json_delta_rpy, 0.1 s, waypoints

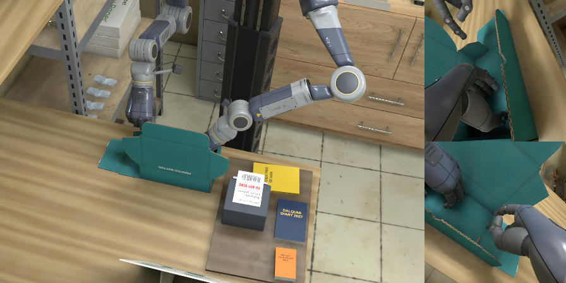R 429 -98 941, -6 6 -100, 94 35 -4, 0, tips 32 78 94, 29 110 121, 5 40 64, -10 38 59, -22 37 54. L 428 64 868, 9 4 -99, -50 87 -1, 40, tips 15 -20 124, 21 -75 125, 4 -74 125, -12 -75 122, -27 -76 109. Base. Camera 1413 524 2174, -62 -26 -74, -45 89 6

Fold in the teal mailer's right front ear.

{"right": {"position": {"x": -27.2, "y": -22.5, "z": -4.2}, "rotation": {"roll": -0.2, "pitch": -2.4, "yaw": -5.1}, "thumb": {"thumb_x": 0.7, "thumb_y": -0.3, "thumb_z": 0.2}, "index": {"index_x": -0.3, "index_y": -0.6, "index_z": 0.9}, "middle": {"middle_x": 0.0, "middle_y": 0.0, "middle_z": -0.1}, "ring": {"ring_x": -0.1, "ring_y": 0.5, "ring_z": -0.6}, "little": {"little_x": 0.2, "little_y": -0.4, "little_z": 0.8}}, "left": {"position": {"x": -1.5, "y": 2.0, "z": -14.6}, "rotation": {"roll": 0.5, "pitch": 0.2, "yaw": 0.2}, "grip": 0.53, "thumb": {"thumb_x": 4.4, "thumb_y": 2.2, "thumb_z": 1.5}, "index": {"index_x": 1.0, "index_y": -11.1, "index_z": 1.0}, "middle": {"middle_x": 0.0, "middle_y": -0.1, "middle_z": 0.0}, "ring": {"ring_x": 0.0, "ring_y": 0.3, "ring_z": 0.0}}, "base": {"forward": -0.2, "left": -0.2, "turn_left": 0.0}}
